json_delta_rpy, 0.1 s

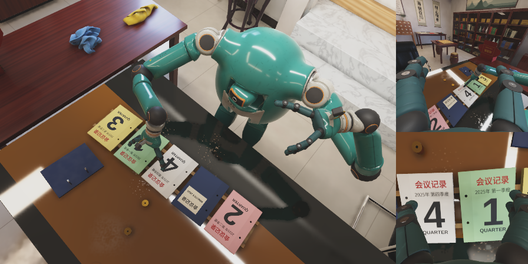R 524 -239 848, 32 -5 -95, -13 -99 0, 126, tips 0 -90 136, 12 89 137, -12 89 137. L 390 172 1281, 58 -81 -7, -81 -58 6, 126, tips 0 75 145, 12 -74 147, -12 -74 147. Base. Camera 886 114 1904, -48 -19 -86, -50 86 9

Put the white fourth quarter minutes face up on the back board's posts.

{"right": {"position": {"x": -8.6, "y": 20.3, "z": -1.8}, "rotation": {"roll": 0.5, "pitch": 2.4, "yaw": -0.2}}}
